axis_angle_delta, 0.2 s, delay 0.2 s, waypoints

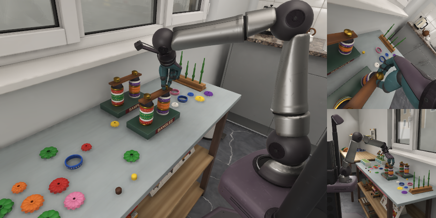R 522 140 160, 0 1 -100, 61 -79 -1, 20, tips 14 29 124, 23 65 124, 5 64 124, -10 42 56, -22 42 51. Base. Camera -120 596 536, 69 -49 -53, -54 -84 8

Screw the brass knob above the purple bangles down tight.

position: 0.1 0.1 0.1; rotation: -0.02 0.00 -1.00 41.4; gripper: 0.7; thumb: 0.0 0.0 0.0; index: 0.1 0.0 0.0; middle: 0.0 -0.1 0.0; ring: 0.0 -0.1 0.0; little: 0.1 -0.1 0.0
base: 0.0 0.1 0.0
